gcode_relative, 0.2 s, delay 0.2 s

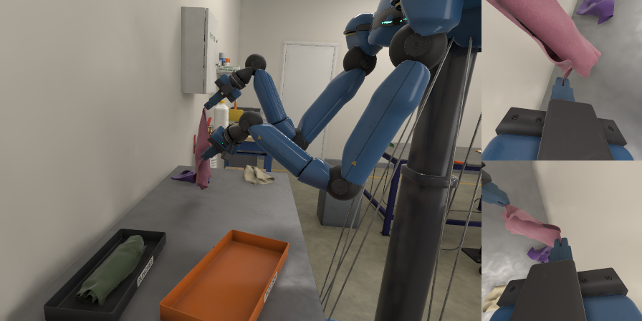R 619 -150 385, 73 0 -68, 68 0 73, 2. L 604 -49 220, 68 -42 -60, -71 -17 -69, 2. Base. Camera 417 973 469, 6 -97 -24, -100 -8 5

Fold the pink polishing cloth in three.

T1 G91 G1 X0.6 Y-0.1 Z-5.7 A0.2 B0.6 C-0.1 S0.0
T2 G91 G1 X3.5 Y17.6 Z14.5 A4.0 B0.4 C1.2 S4.7
